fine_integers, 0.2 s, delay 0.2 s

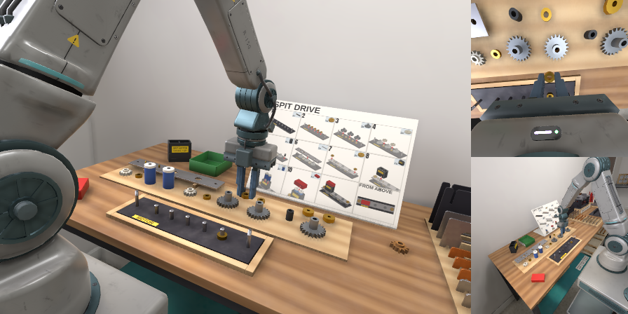R 492 -99 934, 1 -1 -100, 0 -100 1, 20. Base. Camera -69 -311 1220, 87 38 -32, 43 -90 9
49160,-9916,93370,31341,-28,153,2005,0,0,0

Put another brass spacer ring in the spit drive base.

40545,-5374,92625,31365,-19,62,1162,1,1,-1
